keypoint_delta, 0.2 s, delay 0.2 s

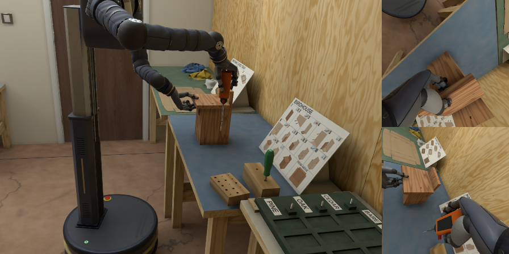R 147 367 1297, 4 100 0, 58 -2 82, 33, tips -4 21 121, 23 65 124, 6 72 125, -13 77 122, -28 88 110. L 55 515 1551, 98 1 20, 1 -100 0, 12, tips 15 -32 124, 22 -59 125, 6 -59 126, -10 -43 56, -22 -42 51. Base. Camera 723, 2 39 92, 100 -6 0

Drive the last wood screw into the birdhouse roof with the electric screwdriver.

R488466592520499509481500495t509534490i499488496m499488496r500494499l500501500 L500500500500512499500488499t503468486i497524489m500513494r500500500l500500500 B500500500
